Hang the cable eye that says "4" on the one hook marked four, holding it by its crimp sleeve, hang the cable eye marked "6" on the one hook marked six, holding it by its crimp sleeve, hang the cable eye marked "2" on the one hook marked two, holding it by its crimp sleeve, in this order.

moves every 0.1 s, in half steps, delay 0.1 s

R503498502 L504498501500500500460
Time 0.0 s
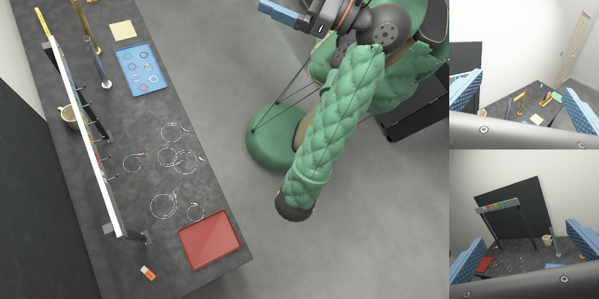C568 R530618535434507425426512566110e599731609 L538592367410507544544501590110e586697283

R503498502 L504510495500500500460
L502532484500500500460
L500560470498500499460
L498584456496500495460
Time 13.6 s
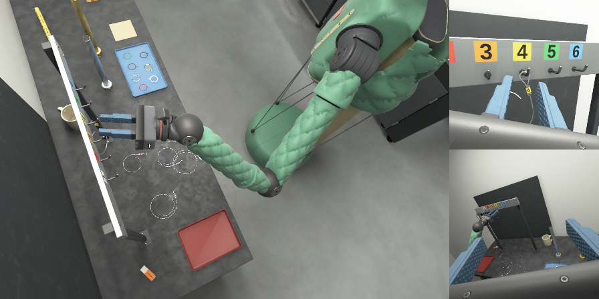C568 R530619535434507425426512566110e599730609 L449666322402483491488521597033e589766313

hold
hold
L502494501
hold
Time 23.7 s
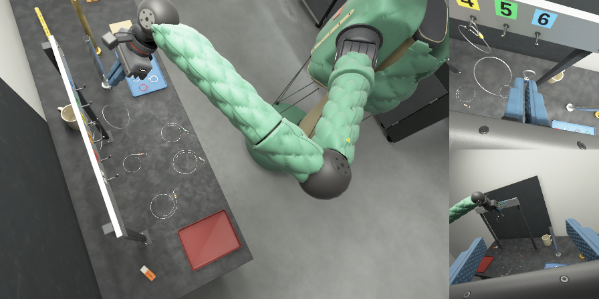C568 R530619535434507425426512566110e599730609 L449660350442577473457500590005e583641292

L471472489
L488484493
hold
hold
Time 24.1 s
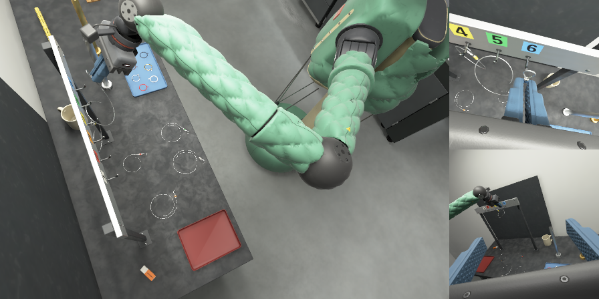C568 R530619535434507425426512566110e599730609 L445656349442577473457500590005e581637295

hold
hold
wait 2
L504498501
hold
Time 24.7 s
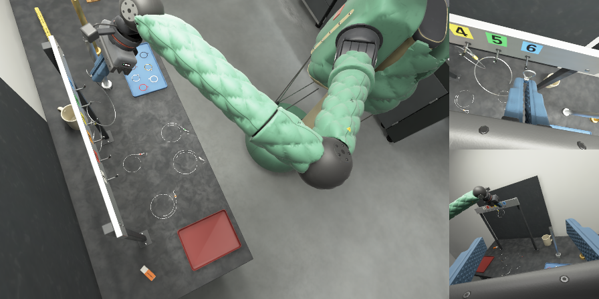C568 R530619535434507425426512566110e599730609 L445656349442577473457500590005e581637295

hold
hold
L500512500505500489500e479496515
L497528498511502481500
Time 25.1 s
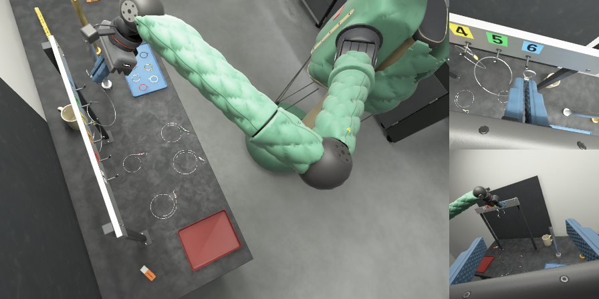C568 R530618535434507425426512566110e599730609 L445657349444579474457500590005e580637295

L495536496513500475500
L495530496511500478500
L496520499506500485500
L497516498503500492500
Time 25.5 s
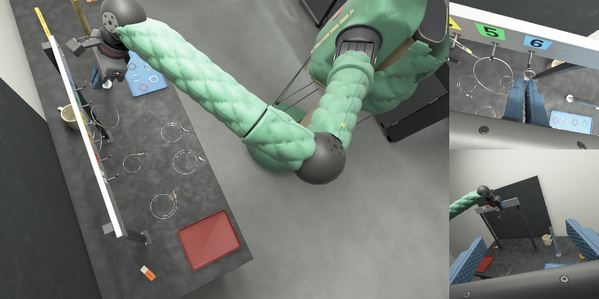C568 R529619535434507425426512566110e599730609 L442665348457588480458500591005e577636298

L498512496
L498512496
L495510496499500504500
L494508498497500508500
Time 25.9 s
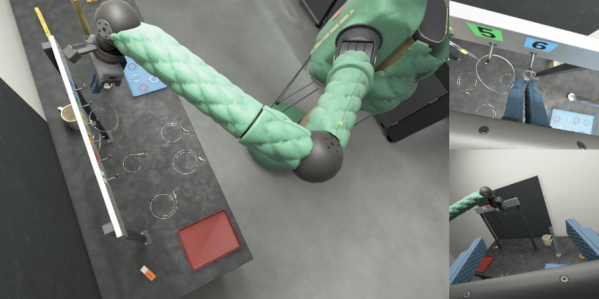C568 R530619535434507425426512566110e599730609 L441668347457588480458500591005e576637298

L492506497495500511500
L492504497493500512500
L494502495495500511500
L495502496496500509500
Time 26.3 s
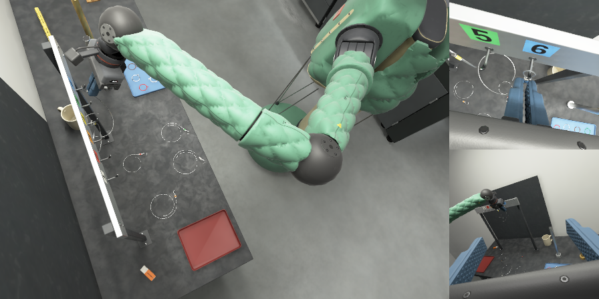C568 R530619535434507425426512566110e599730609 L439670346451584477458500591005e577639297

L498500499498500506500
hold
hold
L504494501500500500535
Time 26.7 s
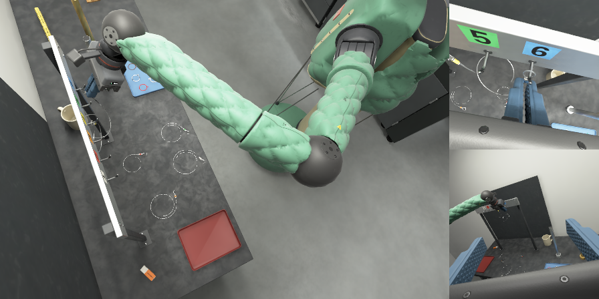C568 R530619535434507425426512566110e599730609 L438670346448582476458500591005e577639296

hold
hold
hold
hold
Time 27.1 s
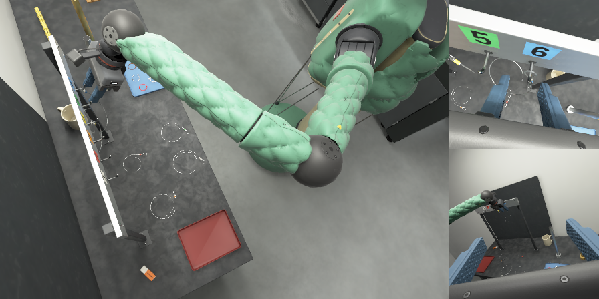C568 R530619535434507425426512566110e599730609 L438670346449582476458500591040e577639296

hold
hold
hold
hold
